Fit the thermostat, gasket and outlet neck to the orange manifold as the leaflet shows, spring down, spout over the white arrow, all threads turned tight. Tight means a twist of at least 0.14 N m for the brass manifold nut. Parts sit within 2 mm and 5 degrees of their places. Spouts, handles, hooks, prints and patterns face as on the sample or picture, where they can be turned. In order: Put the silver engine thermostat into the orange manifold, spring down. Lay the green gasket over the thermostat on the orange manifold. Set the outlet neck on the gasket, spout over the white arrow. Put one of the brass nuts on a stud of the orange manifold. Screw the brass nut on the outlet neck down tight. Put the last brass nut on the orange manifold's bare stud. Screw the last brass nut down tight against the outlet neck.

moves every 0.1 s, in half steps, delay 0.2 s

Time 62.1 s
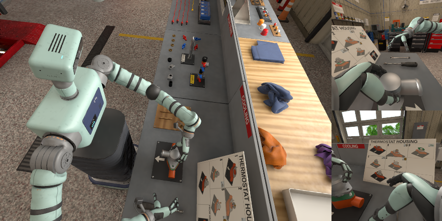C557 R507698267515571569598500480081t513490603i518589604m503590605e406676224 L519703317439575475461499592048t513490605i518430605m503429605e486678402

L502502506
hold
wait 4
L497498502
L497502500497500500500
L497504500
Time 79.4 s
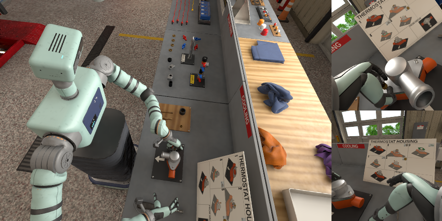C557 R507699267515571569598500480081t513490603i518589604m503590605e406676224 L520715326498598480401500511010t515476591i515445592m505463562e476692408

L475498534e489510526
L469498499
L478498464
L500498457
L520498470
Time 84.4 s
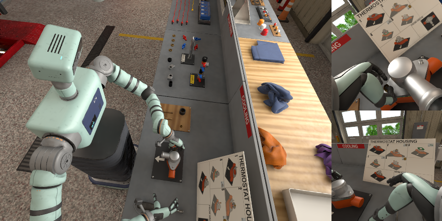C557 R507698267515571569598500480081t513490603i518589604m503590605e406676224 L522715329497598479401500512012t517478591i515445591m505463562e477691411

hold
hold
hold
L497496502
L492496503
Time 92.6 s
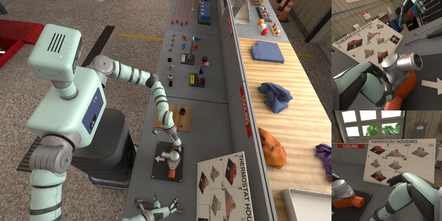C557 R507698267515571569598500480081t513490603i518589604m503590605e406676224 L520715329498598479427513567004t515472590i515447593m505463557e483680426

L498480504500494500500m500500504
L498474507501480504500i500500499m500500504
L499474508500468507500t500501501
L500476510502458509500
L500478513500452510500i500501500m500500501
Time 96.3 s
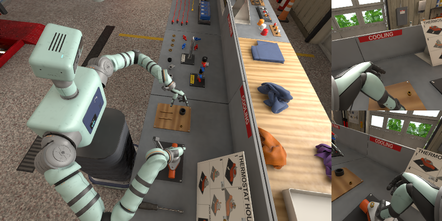C557 R519692325496587549600500507018t513517590i514559591m505537562e455674244 L527696396506581441400501490061t513511603i513411604m505463562e451671474

R526506601488486497500t500506498i501492497m500500498e565464581 L505498566488486497500
R526510596488486497500t500501500i500499500m500499500e557456582 L502498539493492498500
R521526584488486497500t501501500i500502500e542470581 L501498517497496500500
R519540571489488496500t500499501m500500501e529480574
R515556556489488496500e517498565
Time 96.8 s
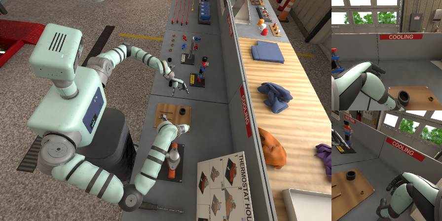C557 R527695353492593535598501521012t514521590i515554590m505537561e474665266 L530697417516572432403500477061t513511603i513411604m505463562e437666481

R511566544489488496500e508516560
R508572537492488496500e504514555
R509570531492490496500e502514552
R507556522495492496500
R504544515496496498500
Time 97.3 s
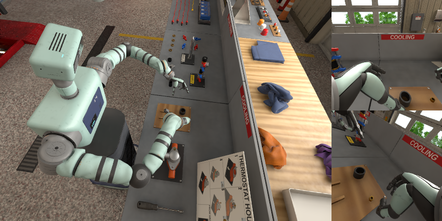C557 R531711369491597523595501533015t514520591i514558591m505537562e479664284 L530697417516572432403500476061t513511603i513411604m505463562e437665481

R499530506499498498500 L496496498
R497520500
R498510497
R498502497
hold
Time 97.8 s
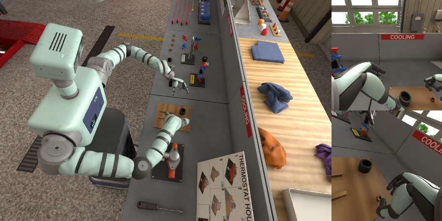C557 R533723373492598519593500537015t514520591i514559591m505537562e478668291 L530697418516572432403500476061t513511603i513411604m505463562e437665481

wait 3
L498496497
R498496497 L498496494
L497496492
hold
R498496497
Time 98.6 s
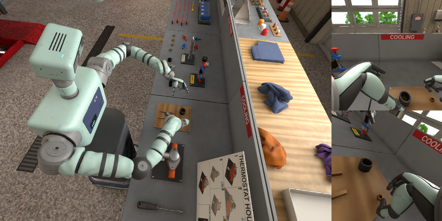C557 R533724373492598519593500537015t514520591i514559591m505537562e478669291 L530697417516572432403500477061t513511603i513411604m505463562e437666481

hold
hold
R497506500
R496514501500498500500
R497518502
R497520502500498500500t501503500i500498501
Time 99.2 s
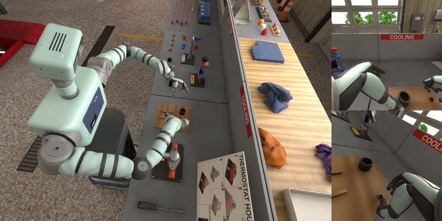C557 R533725372492598519593500537015t514520591i514559591m505537562e478669291 L530697417516572432403500477061t513511603i513411604m505463562e437666481

R497518502t501505500i500496501e498500511
R498514501500498500500i500495501e502496509
R497506500i500495500e500498507
Rt500502500i501494500
Ri501494500
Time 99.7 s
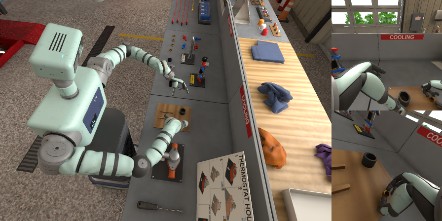C557 R533731373491598519592501539009t515524591i514555592m505537562e477670294 L530697417516572432403500476061t513511603i513411604m505463562e437666481

Rt500502500i501494500
Rt500502500i501494500
Rt500499499i500498499
Rt500502498i500497497m500500499
Rt501505497i501495496m500500497
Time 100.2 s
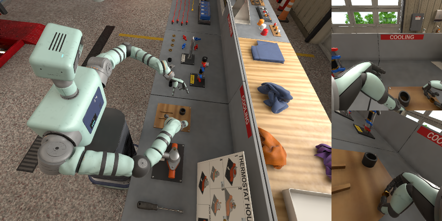C557 R533731373491598519592501539004t515526591i515549593m505537562e477670294 L530697417516572432403500477061t513511603i513411604m505463562e437666481

hold
R499490498t501507498i501494498m500500497
R499480498i501494497m500500497e507482500
R496468498e512468496
R496462498m500500497e511468494
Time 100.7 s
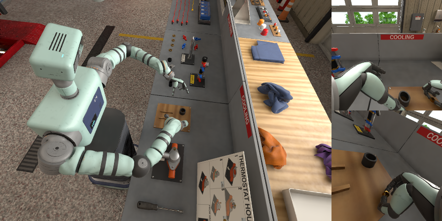C557 R533730373491598519592501539004t515526590i516548592m505537559e477670294 L530697417516572432403500477061t513511603i513411604m505463562e437666481

R498462497
R497468500
R497480500m500500498
hold
hold
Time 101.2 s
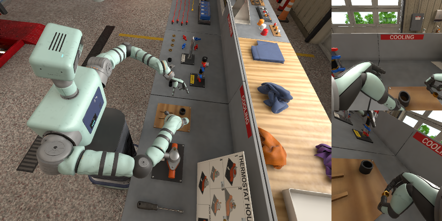C557 R533721373491598519592501539004t515526590i516548592m505537556e480663292 L530697417516572432403500477061t513511603i513411604m505463562e437666481

Rm500501498
R498496497
R496488491502502499500
R494474479502504499500
R488456461500508500500
R484440447500512500500
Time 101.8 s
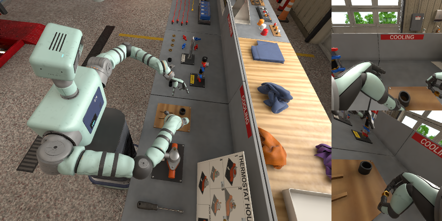C557 R532720372492598519593500538004t515526590i516548592m505538553e480662290 L530697417516572432403500477061t513511603i513411604m505463562e437666481

R484430437500516500500
R484428429500516500500
R479438420498516501500
R478450411500518503500
R478468406501518502500e471482422
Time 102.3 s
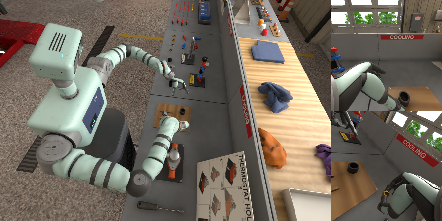C557 R529703356495598520597499525004t515526590i516548592m505538553e480651274 L530697417516572432403500477061t513511603i513411604m505463562e437666481

R478484401500516500500e464490419
R475494398498516501500e459492423
R475496398498516501500
R475496398500516500500
R476500400501516502500
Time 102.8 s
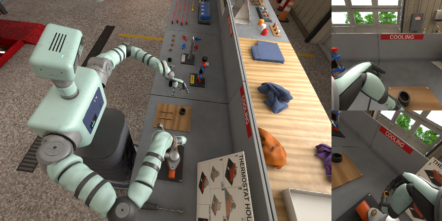C557 R523698330499598521600499509004t515526590i516548592m505538553e471645252 L530697417516572432403500477061t513511603i513411604m505463562e437666481

R478506409498516501500
R479516420498516501500
R486534448500514500500
R495548476500512500500
R498546491498510501500
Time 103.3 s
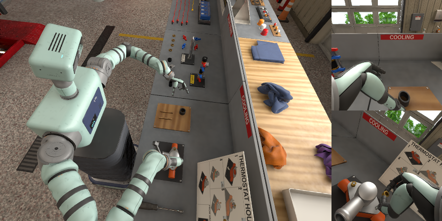C557 R518700308501598521600500496004t515526590i516548592m505538553e457643235 L529696417516572432403500477061t513511603i513411604m505463562e437666481

R497536500
R497526500500502500500
R497516500
R497508500
hold
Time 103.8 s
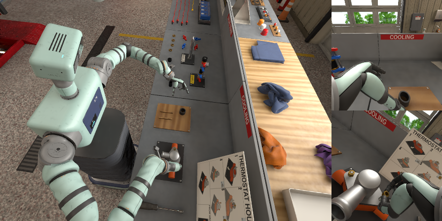C557 R517711304502598521599500489004t515526590i516548592m505538553e456650235 L530697417516572432403500477061t513511603i513411604m505463562e437666481

hold
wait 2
R500498500
R500502500
R499504498
R499504498
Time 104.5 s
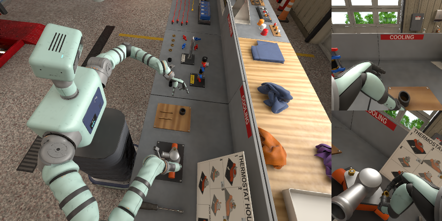C557 R518713305502598521599500489004t515526590i516548592m505538553e456651236 L530696417516572432403500477061t513511603i513411604m505463562e437666481

R497504500
R497504500
R499504498499500498500
R499502498
R497500500
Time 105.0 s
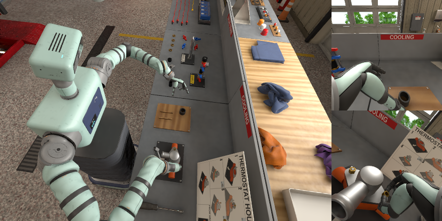C557 R518715305502598521599500489004t515526590i516548592m505538553e456652236 L530696417516572432403500477061t513511603i513411604m505463562e437666481

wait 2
Rt500503499i500497499
Rt500501500i500499500
Rt500499500i500501500
Rt500498500i500502500
Rt500497500i500503500
Rt500497500i500503500
Rt500497500i500504500
Rt500499500i500504500m500499504
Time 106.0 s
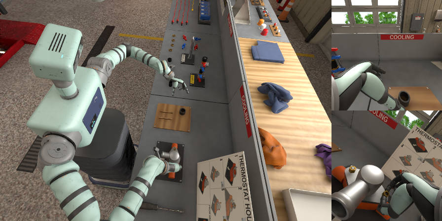C557 R518715305503598520599499489008t515524591i515550592m505538553e456652236 L530697417516572432403500477061t513511603i513411604m505463562e437666481

Rt499501500i499503500m500498506
Rm500499507
R496496495m500500505
R492494486t500501500i500500499m500501504
R497492482
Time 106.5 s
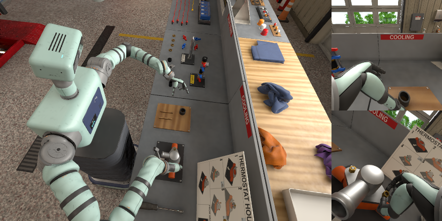C557 R518715305503598520599499489010t514523591i515555592m505536559e456652236 L530697417516572432403500477061t513511603i513411604m505463562e437666481

R509494486
R514498505m500500501
R510498533
R494496542
R477498533t505502499e514494512
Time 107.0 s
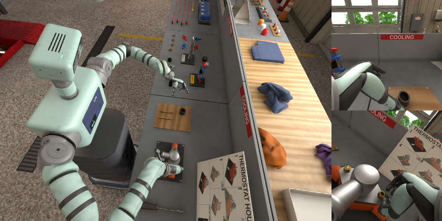C557 R519715302503598520599500489010t513523591i515555591m505537562e455652235 L529696416516572432403500476061t513511603i513411604m505463562e437666481

R470498500e497476492
R478498464t501500500e477476477
R496498455
R519500465
R527498499
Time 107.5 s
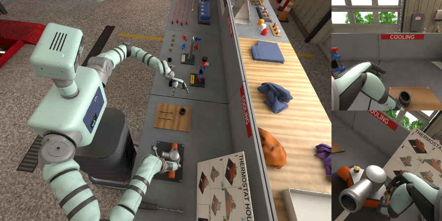C557 R515715304503598520599499489011t515524590i515558592m505537562e456649236 L530697417516572432403500476061t513511603i513411604m505463562e437666481

R519496535
R498496544
R476498528t502502499
R468498497
R476498463
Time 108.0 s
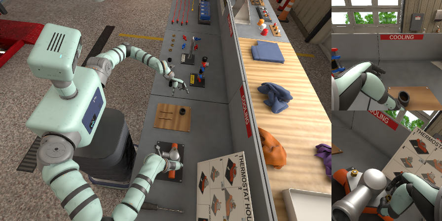C557 R519715307503598520599500489011t514523591i515555591m505537562e459649238 L529696416516572432403500477061t513511603i513411604m505463562e437666481

R498498454
R520500467
R528496501
R519496535
R497498542
